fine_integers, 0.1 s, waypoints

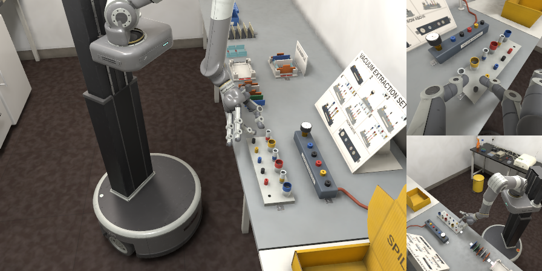R 582 77 93, 76 -15 -63, -19 -98 0, 23, tips 0 -24 176, 30 123 158, 0 22 178, -30 124 157. Base. Camera 1005 -917 1006, -42 62 -67, 84 54 -3
58185,7712,9274,27517,-2662,13114,2266,0,-2432,17595,3034,12328,15835,0,2164,17802,-3034,12426,15745,0,0,0

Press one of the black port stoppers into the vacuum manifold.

57363,7230,7186,27260,-1649,13762,2332,0,-2423,17602,3034,12510,15730,0,2199,17814,-3034,12465,15709,-11,0,6
